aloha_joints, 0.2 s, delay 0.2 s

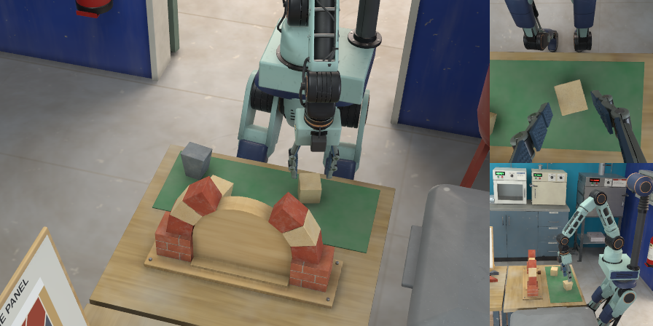R joints -15 23 1 121 0 46 0, 374 97 92, -16 -5 -99, -28 96 0, 68. Torso joints 368. Base. Camera 1745 302 1372, -71 -19 -68, -27 96 1
[-0.257, 0.397, 0.019, 2.112, -0.008, 0.804, -0.002, 0.49, 0.368, 0.000, 0.000, 0.000]

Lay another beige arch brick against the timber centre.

[-0.257, 0.422, 0.019, 2.126, -0.009, 0.766, -0.002, 0.49, 0.368, 0.000, 0.000, 0.000]
